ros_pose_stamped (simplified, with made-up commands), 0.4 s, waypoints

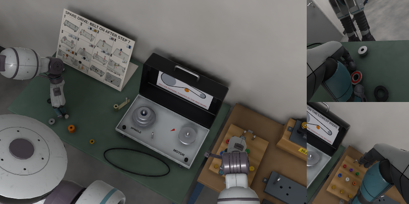R 520 -474 1115, -1 0 -100, 100 0 -1, 119, tips 21 -14 152, 30 130 154, 6 130 155. L 478 380 799, 0 0 -100, 71 71 0, 27, tips 24 -25 133, 25 -90 134, 9 -54 92. Base. Camera -144 -411 2537, 45 20 -87, 48 -88 5
right_pose: {position: {x: 0.5196, y: -0.4743, z: 1.1148}, orientation: {x: -0.709, y: -0.706, z: 0.003, w: 0.001}}
right_gripper: {position: 0.1190}
right_thumb: {thumb_x: 0.0213, thumb_y: -0.0136, thumb_z: 0.1519}
right_index: {index_x: 0.0299, index_y: 0.1296, index_z: 0.1536}
right_middle: {middle_x: 0.0058, middle_y: 0.1303, middle_z: 0.1545}
left_pose: {position: {x: 0.4777, y: 0.3800, z: 0.7986}, orientation: {x: -0.383, y: -0.924, z: 0.002, w: 0.001}}
left_gripper: {position: 0.0269}
left_thumb: {thumb_x: 0.0243, thumb_y: -0.0250, thumb_z: 0.1332}
left_index: {index_x: 0.0248, index_y: -0.0904, index_z: 0.1340}
left_middle: {middle_x: 0.0087, middle_y: -0.0541, middle_z: 0.0924}
base: {forward: 0.0000, left: 0.0000, turn_left: 0.000}

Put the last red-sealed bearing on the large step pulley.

right_pose: {position: {x: 0.5203, y: -0.4734, z: 1.1158}, orientation: {x: -0.708, y: -0.706, z: 0.003, w: 0.000}}
right_thumb: {thumb_x: 0.0212, thumb_y: -0.0135, thumb_z: 0.1519}
left_pose: {position: {x: 0.4777, y: 0.3814, z: 0.7949}, orientation: {x: -0.384, y: -0.923, z: 0.000, w: 0.000}}
left_gripper: {position: 0.0186}
left_thumb: {thumb_x: 0.0242, thumb_y: -0.0310, thumb_z: 0.1336}
left_index: {index_x: 0.0259, index_y: -0.0850, index_z: 0.1354}
left_middle: {middle_x: 0.0087, middle_y: -0.0542, middle_z: 0.0926}
base: {forward: 0.0001, left: 0.0000, turn_left: 0.000}
